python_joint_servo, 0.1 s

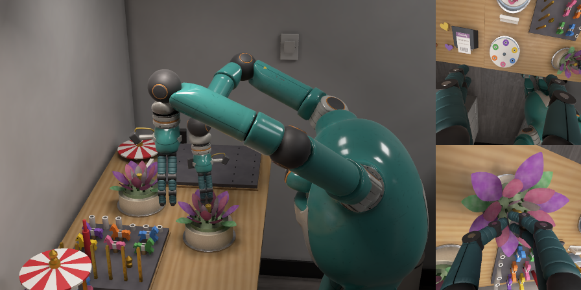R joints 120 52 -104 103 -59 61 143, 432 -61 134, -7 18 -98, -16 97 19, 0, tips 0 -9 146, 12 7 147, -12 9 147. L joints 141 67 -109 52 -60 114 -79, 489 375 440, 0 1 -100, 0 -100 -1, 126, tips 0 75 145, 12 -74 147, -12 -74 147. Torso joints 474. Base. Camera 344 1600 1148, 2 -89 -45, -100 -2 -2
right.servo_j([2.095, 0.916, -1.817, 1.799, -1.035, 1.062, 2.503])
right.gripper.move(0.000)
right.move_thumb(0.000, -0.009, 0.146)
right.move_index(0.012, 0.007, 0.147)
right.move_middle(-0.012, 0.009, 0.147)
left.servo_j([2.464, 1.175, -1.906, 0.912, -1.041, 1.990, -1.374])
left.gripper.move(0.126)
left.move_thumb(0.000, 0.075, 0.145)
left.move_index(0.012, -0.074, 0.147)
left.move_middle(-0.012, -0.074, 0.147)
torso.move(0.474)
base.move(0.000, 0.000, 0.000)

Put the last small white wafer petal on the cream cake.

right.servo_j([2.108, 0.916, -1.833, 1.837, -1.076, 1.031, 2.544])
right.gripper.move(0.001)
right.move_thumb(0.000, -0.004, 0.143)
right.move_index(0.012, 0.003, 0.146)
right.move_middle(-0.012, 0.006, 0.145)
left.servo_j([2.464, 1.174, -1.906, 0.911, -1.041, 1.990, -1.375])
